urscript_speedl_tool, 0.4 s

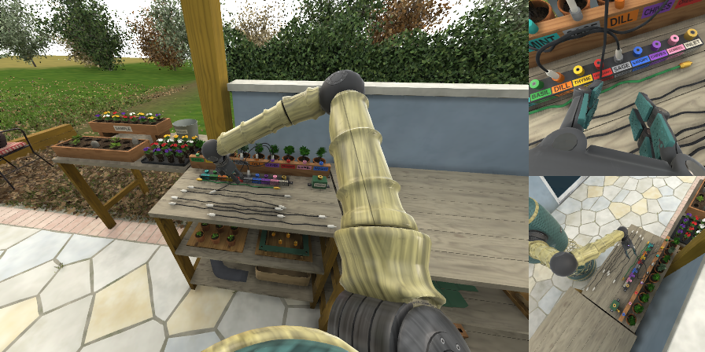R -150 515 737, 23 85 46, 73 16 -66, 56. Base. Head -36 35. Camera 616, 0 57 82, 100 0 0

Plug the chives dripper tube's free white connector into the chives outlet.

speedl(in_tool([-0.104, -0.088, 0.004, -0.27, -0.57, 0.29]), a=5)
rq_move(127)
set_base([0.000, 0.000, 0.000])
set_head([0.00, 0.00])
